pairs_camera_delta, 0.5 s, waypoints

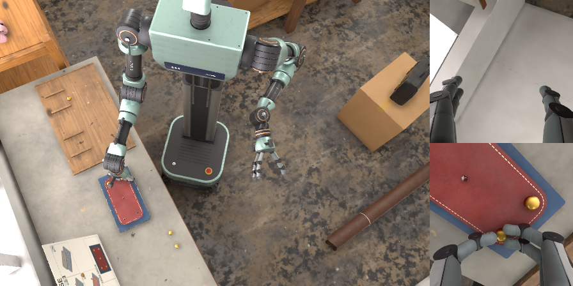R -433 165 1683, -9 36 93, -93 -35 5, 9, tips 0 -15 129, 12 11 131, -12 11 130. L 222 122 1441, 16 98 -12, 82 -7 57, 126, tips 0 75 145, 12 -74 147, -12 -74 147. Base. Camera 2539, 7 -36 -93

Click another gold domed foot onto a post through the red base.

R: position x=+0 y=+3 z=+9 rotation rx=+0.1 ry=+0.0 rz=+0.0 grip=-9 thumb thumb_x=+0 thumb_y=+8 thumb_z=-4 index index_x=+0 index_y=-8 index_z=-4 middle middle_x=+0 middle_y=-8 middle_z=-4 | L: position x=+0 y=-1 z=+0 rotation rx=+0.0 ry=+0.1 rz=+0.0 | base forward=+0 left=+0 turn_left=+0.0
